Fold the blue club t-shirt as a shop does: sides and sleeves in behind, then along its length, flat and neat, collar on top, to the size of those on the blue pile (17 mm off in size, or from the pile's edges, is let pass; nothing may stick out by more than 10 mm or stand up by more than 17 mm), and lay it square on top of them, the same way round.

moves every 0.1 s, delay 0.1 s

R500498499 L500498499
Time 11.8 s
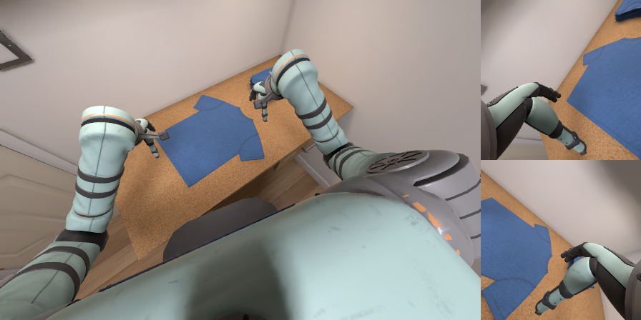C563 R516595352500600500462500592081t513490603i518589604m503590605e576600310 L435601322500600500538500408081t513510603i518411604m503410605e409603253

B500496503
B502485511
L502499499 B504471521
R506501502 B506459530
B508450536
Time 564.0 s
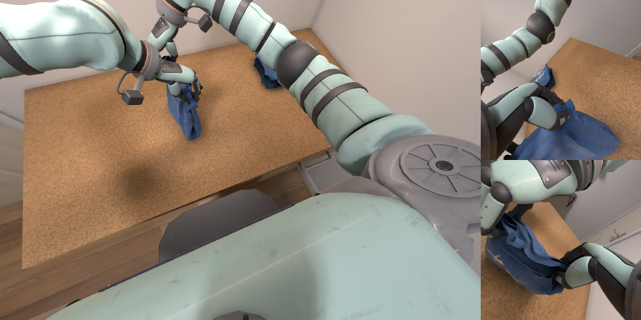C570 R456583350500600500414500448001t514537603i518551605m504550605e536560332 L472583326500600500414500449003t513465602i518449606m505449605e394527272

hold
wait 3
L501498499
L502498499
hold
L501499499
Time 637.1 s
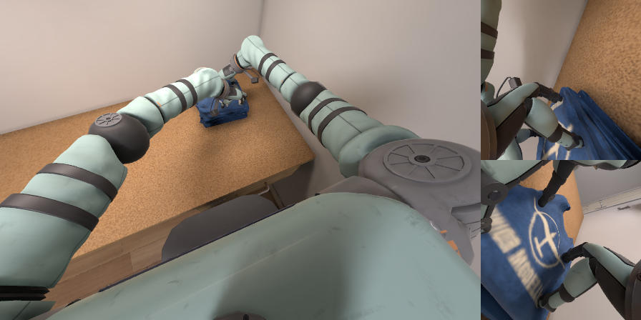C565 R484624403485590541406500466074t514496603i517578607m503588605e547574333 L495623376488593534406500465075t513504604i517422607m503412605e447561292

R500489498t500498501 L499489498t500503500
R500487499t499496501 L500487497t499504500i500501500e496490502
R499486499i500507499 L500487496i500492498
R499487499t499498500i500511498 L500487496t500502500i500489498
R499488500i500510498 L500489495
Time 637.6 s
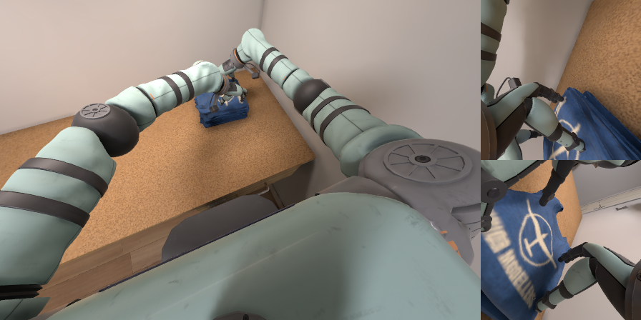C566 R484618403485590541406500466079t513492604i518579607m503588605e548573333 L495618376488593534406500465080t512508604i518420606m503412605e444557293

R499489500i500506499 L500489495
R500491501 L501491496
R500492501 L501492496
R500493501 L501493495
R499494501 L500495495
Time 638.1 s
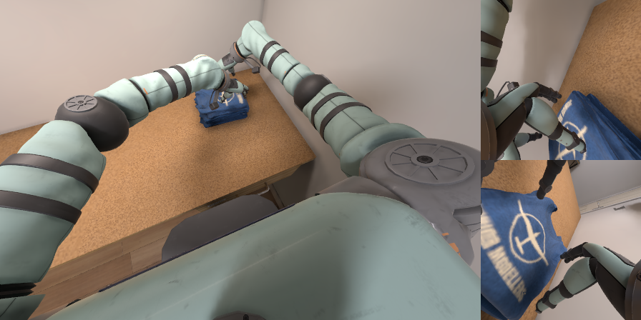C566 R484614405485590541406500466081t513491604i518586605m503588605e548571334 L496614374488593534406500465081t513509604i518413605m503412605e441553294

R499495500 L500497496
L500497497
R500498499
hold
hold
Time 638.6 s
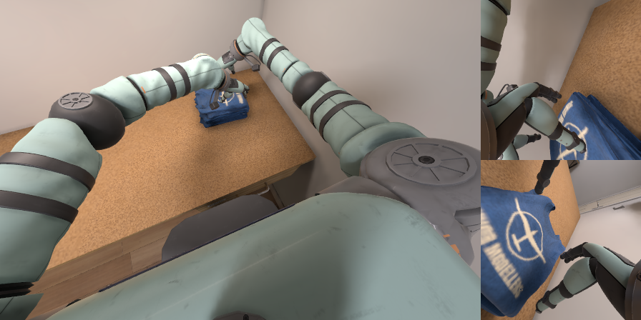C566 R484613406485590541406500466081t513491604i518586605m503588605e547569334 L496613374488593534406500465081t513509604i518413605m503412605e440552294

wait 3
R499498497 L499498497
hold
L499498497
hold
hold
Rt500503501i500499500m500497500 Lt500497501i499502500m500502500
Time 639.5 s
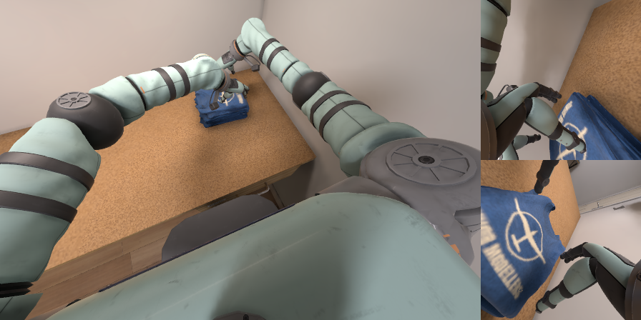C566 R484613406485590541406500466081t513491604i518586605m503588605e547569334 L496613373488593533406500465081t513509604i518413605m503412605e439552294

R499497497t500507502i500498501m500498500 L498498498t500492502i499504501
Rt500520503i500490502m500494500 Lt500479503i499512503m500506501
R498497497t500504500i500499499m500496500 L497498497500500499500t500495500i500504500m500504500
R497497496500500499500m500495500 L496497497i500501499m500504500
R496497496t500495498i500501498m500495500 L495497497500500498500t500505498i500500498m500503499
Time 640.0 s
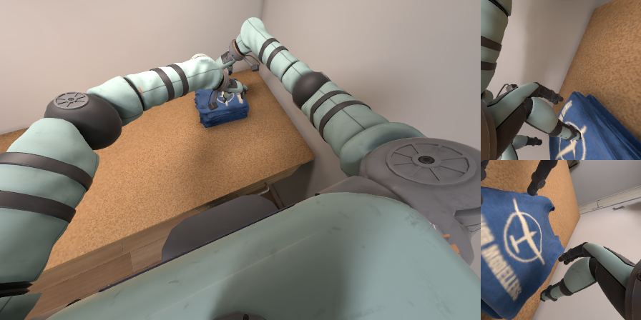C566 R483613405485590541406500466065t513503606i518579606m503582605e547569334 L495613373488594533406501465064t513496606i517422607m503417606e438552294

R496497496501500499500t500500499i500497499m500495500 L494497497t500500499i501502498m500504500
R495496495501500499500t500503500i500495500m500495500 L493497497500500498500t500497500i501503498m500505500
R495496494500500498500t500504500i500494500m500495500 L493496496500500497500t500495500i500500499m500505500
R494497494t500504500i500494500m500495500 L492496496500500497500t500495500i500504500m500505500
R493496494500500498500i500495500m500495500 L490497496500500497500t500496500i500505500m500505500
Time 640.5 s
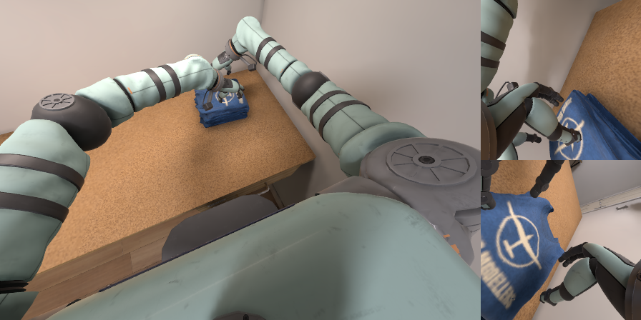C566 R481612404488590541406503466059t513503605i517574605m503574605e546569334 L492612372492594533406505465059t513496605i518424605m503424605e434552294

R493496494t500504500i500494500m500495500 L490497496500501497500t500496500m500505500
R493496494501500498500m500496500 L490496496500501497500t500496500i500504500m500505500
R493497494501500498500t500506500i500495500m500495500 L490497496500500496500t500496500i500505500m500505500
R493497494500500498500t500504500i500496500m500496500 L490497496499500496500t500496500i500505500m500505500
R492497494t500506500i500495500m500495500 L490497496499500497500t500496500i500505500m500505500
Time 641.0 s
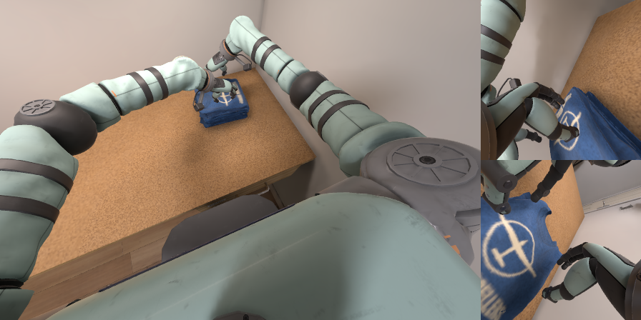C566 R477612402491590542406507466046t513509605i517567605m503567605e545569334 L487611371499594533407511466046t513490605i518432605m503432605e427554292

R492498494500500498500i500496500m500495500 L489498496500500497500t500496500i500505500m500505500
R492498493t500506500i500495500m500495500 L489498496500500497500t500496500i500505500m500505500
R493498493500500499500i500496500m500496500 L490498497500500497500t500496500i500505500m500505500
R493499494500500499500t500505500i500496500m500495500 L491499497500500498500t500496500i500505500m500505500
R493500494501500499500t500505500i500496500m500496500 L490499496500500498500t500496500i500505500m500505500e493502497
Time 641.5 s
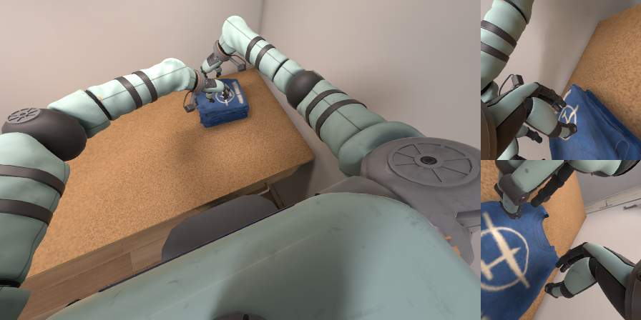C566 R473611399494591542406509466032t513516605i517560605m503560605e543569334 L482611370504595532407516466032t513485605i518440605m504439605e421557290

R493500494501500498500t500505500i500496500m500495500 L490498496500500498500t500495500i500506500m500505500
R493501494t500505500i500496500m500496500 L490499496499500498500t500495500i500505500m500505500
R493501494500500499500t500506500i500496500m500495500 L490500496499501498500t500495500i500506500m500505500
R494501494500500499500t499506500i500495500m500495500 L490500497500500497500t500495500m500505500
R494502495500500499500t499505500i500495500m500495500 L491501497500500497500t500495500i500506500m500506500
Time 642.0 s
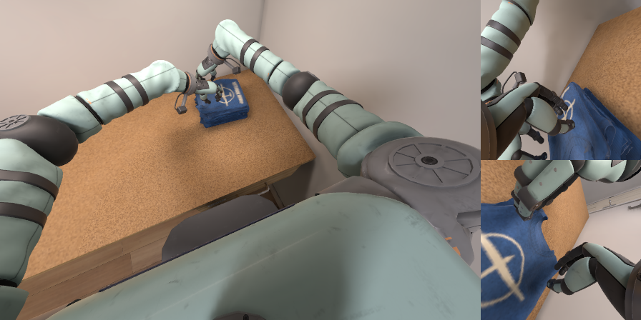C565 R469613397496590542407512466017t513523605i517554605m503553605e540569334 L476612369508595532408519466018t513478605i518448606m504447606e416558288

R494503495500500498500t500506500i500495500m500496500 L491502496t500495500
R495504495t500505498i500497499m500498499 L491502496500500498500t500495500
R496504495t502516495i500491497m500494498 L492503497500500497500t500495499i500502499
R497505496t500502500i500499500m500499500 L493505497500500497500t500491497i500506497m500504498
R498506497t500506498i500497499m500498499 L494506497t500498500i500499500m500501500
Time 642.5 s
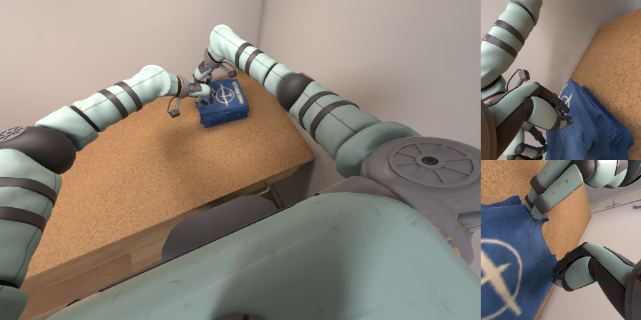C565 R467616395498591542407514466000t513536602i517545604m503546604e537569333 L472614368513594531409524466005t513470604i518454605m504452605e413562285

R499506497t501508497i500494498m500497499 L495506498t500497499i500501499m500501499
R499506497t500496501i500501501m500501501 L497507498t501491497i499505498m500503499
R500506498 L499508497t500501501i500498501m500499501
R500506498i500502501m500503501 L499507498m500498501
R500505498 L499506499
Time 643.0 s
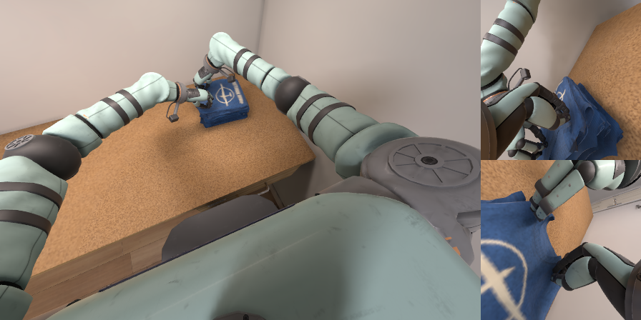C565 R466621395498591542407514466001t513532604i518547605m503546605e535571332 L470619368514594531409524466000t513466604i517455605m504454605e413566284

R501504499 L500505498
R501503499 L501504498
R501502498 L500503498
R501502498 L500503499
R501502498 L500502499
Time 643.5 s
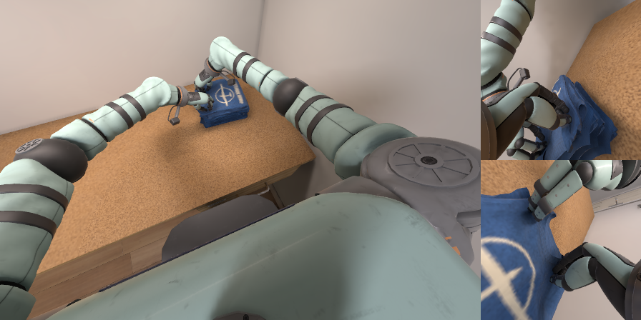C565 R466624395498591542407514466004t513531604i518547605m503548605e534572331 L470622368514594531409524466003t513469605i518453605m504453605e414569283

R501501498i500501500 L500501498
R501501499
R501501499 L500500499
hold
Ri500503501 Lt500501500
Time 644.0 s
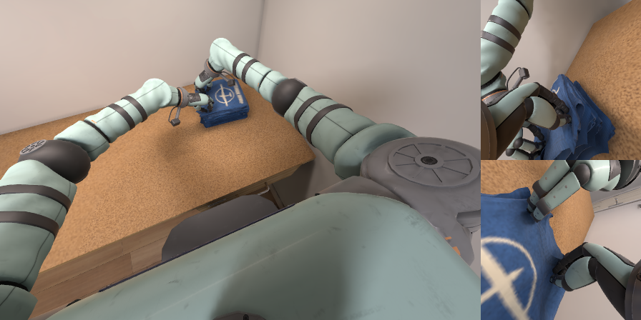C565 R466624395497591542407513466003t513531604i517546605m503548605e534572332 L469623368513594531409524466003t513468605i518453605m504453605e415570284

Rt500503499i501500500m500499499
Rt501508498i500496499m500497499
Rt501513495i500493497m500496498
Rt501512495m500496498
Rt501507497m500498499 L501499500
Rt501505499i499496499 L502499500
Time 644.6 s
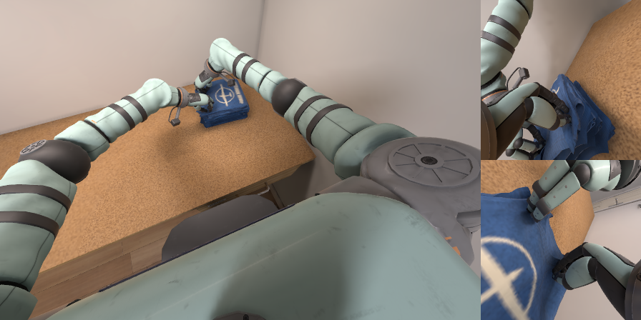C565 R466624395497591542407513466000t513538602i518544604m503544603e534572331 L470624368513594531409524466003t513468604i518453605m504453605e415570283

Rt501504499 Lt499502500
hold
Rt501502499i500497499m500500501
Rt501500500i500499500m500501501
Rt501499500
Rt500499500i501500500 Lt500500501
Rt500499501m500501501
Ri500501501
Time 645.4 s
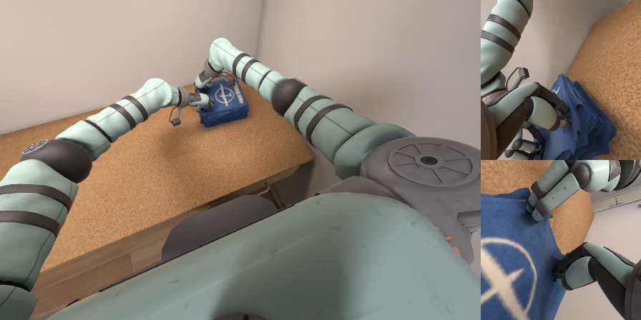C565 R466624395497591542407513466000t512535603i518544604m503544604e534572332 L470624368513594531409524466004t512469605i518453605m504453605e415570284

Rt500499501
hold
Rm500499500
hold
Lt500500499
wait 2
L501499498
hold
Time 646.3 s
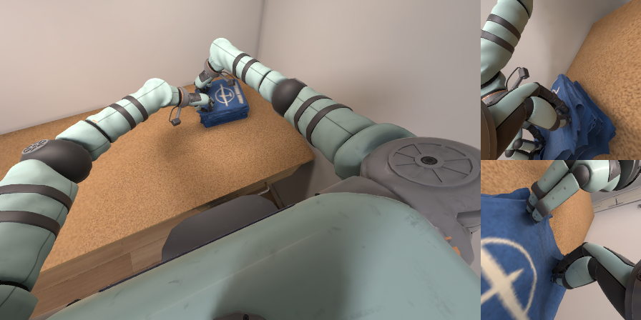C565 R466624395497591542407513466000t512533604i517544605m503544605e534572332 L470624368513594531409524466003t513469604i518453605m504453605e415570284

L500499497
L501500497
L501500496
L501499496t501500501
L500499496
